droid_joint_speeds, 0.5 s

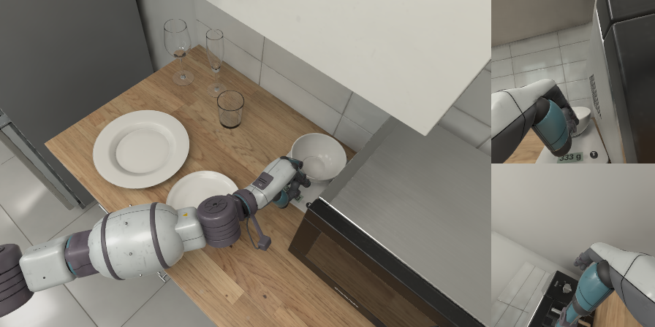R joints -2 14 19 129 5 -35 106, 598 -423 240, 93 38 3, 38 -92 -6, 119, tips 21 -14 152, 30 130 154, 6 130 155. L joints 50 19 -46 75 -19 -34 85, 944 49 100, 66 -31 -68, -75 -25 -61, 0, tips 29 -54 100, 26 -59 154, 9 -54 93. Torso joints 568. Camera 532 -90 835, 41 33 -85, 67 -74 4

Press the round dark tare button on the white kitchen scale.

[0.00, 0.00, 0.00, 0.00, 0.00, 0.00, 0.00, 0.00, 0.000, 0.000, 0.000, 0.000, 0.000, 0.000, 0.000, 0.000, 0.000, -0.10, -0.15, 0.05, -0.19, -0.31, 0.12, 0.17, 1.00, 0.000, 0.000, 0.000, 0.000, 0.000, 0.000, 0.000, 0.000, 0.000, 0.001]
